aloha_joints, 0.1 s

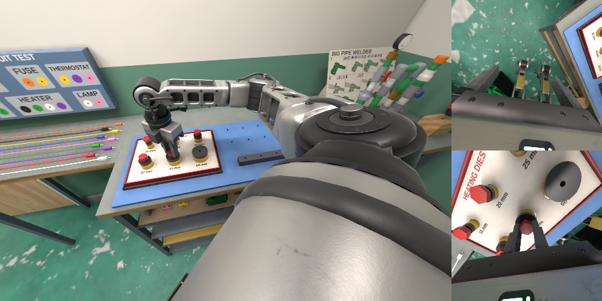R joints 69 50 -70 100 -103 95 -54, 454 -242 839, 0 0 -100, -98 -19 0, 24. L joints 115 40 -86 111 116 -102 74, 361 136 1057, 0 0 -100, 0 -100 0, 110. Torso joints 340. Base. Head -53 46. Camera 88 -65 1215, 42 -56 -72, -80 -60 0
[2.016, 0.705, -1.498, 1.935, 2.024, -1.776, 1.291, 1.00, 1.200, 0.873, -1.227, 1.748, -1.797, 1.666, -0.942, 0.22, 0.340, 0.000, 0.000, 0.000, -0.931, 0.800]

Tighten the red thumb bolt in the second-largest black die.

[2.016, 0.705, -1.498, 1.936, 2.024, -1.776, 1.291, 1.00, 1.177, 0.867, -1.196, 1.746, -1.809, 1.683, -0.484, 0.00, 0.341, 0.000, 0.000, 0.000, -0.929, 0.800]
